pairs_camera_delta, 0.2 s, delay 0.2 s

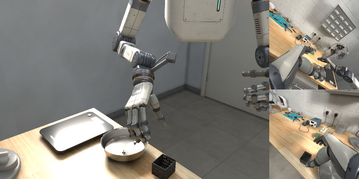R 56 111 684, 37 93 0, -53 21 -82, 84, tips 15 -3 125, 21 96 126, 4 96 126, -13 97 122, -27 96 107. L 280 -17 619, -92 7 39, 33 -42 85, 96, tips 15 12 123, 21 -106 124, 4 -106 125, -13 -107 122, -28 -104 102. Camera 506, -1 -92 -40

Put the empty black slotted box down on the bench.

R: position x=-6 y=-24 z=-5 rotation rx=+0.1 ry=-0.1 rz=-0.1 grip=-1 thumb thumb_x=+0 thumb_y=+0 thumb_z=+0 index index_x=+0 index_y=+0 index_z=+0 middle middle_x=+0 middle_y=+0 middle_z=+0 ring ring_x=+0 ring_y=+0 ring_z=+0 little little_x=+0 little_y=+2 little_z=+0 | L: position x=+0 y=+0 z=+0
